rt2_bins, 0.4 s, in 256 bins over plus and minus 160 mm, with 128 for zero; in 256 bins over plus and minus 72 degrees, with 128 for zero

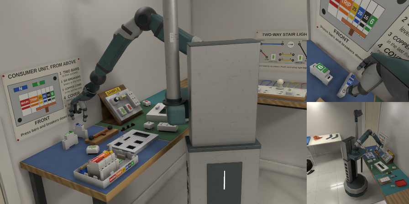R 214 631 102, -15 8 -99, 47 88 0, 38, tips 15 10 125, 15 83 125, 7 43 74. Base. Camera -1096 234 586, 95 2 -31, 0 -100 -6

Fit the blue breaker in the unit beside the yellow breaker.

0 128 129 123 128 128 128 154 128 128 128 128 128 128 128 128 128 128 128 128
